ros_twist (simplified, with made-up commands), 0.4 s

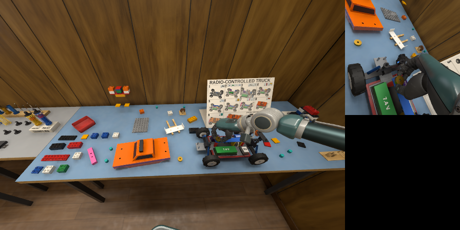R 512 -135 931, 1 3 -100, 55 83 3, 16, tips 15 31 124, 24 62 125, 6 60 125, -9 41 57, -21 41 52. Base. Camera 135 12 1392, 72 16 -67, 21 -98 0

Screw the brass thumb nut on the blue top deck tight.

twist: {linear: {x: -0.002, y: 0.000, z: 0.000}, angular: {x: 0.01, y: -0.01, z: -1.08}}
gripper: {position: 0.001}
thumb: {thumb_x: 0.000, thumb_y: 0.000, thumb_z: 0.000}
index: {index_x: 0.000, index_y: 0.000, index_z: 0.000}
middle: {middle_x: -0.001, middle_y: -0.001, middle_z: 0.003}
ring: {ring_x: -0.001, ring_y: 0.002, ring_z: -0.003}
little: {little_x: 0.000, little_y: 0.000, little_z: 0.000}
cmd_vel: {linear: {x: 0.000, y: 0.000}, angular: {z: 0.000}}
